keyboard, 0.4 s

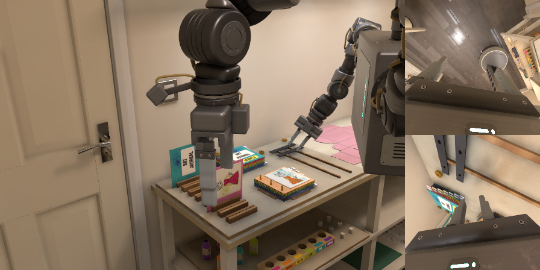R 361 653 1559, -59 81 -6, 75 51 -42, 31. L 13 274 542, 0 100 0, 25 0 97, 110. Base. Camera 1521, -1 35 94, 100 4 0

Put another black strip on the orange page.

R> f11 w31 k2 e11 l13
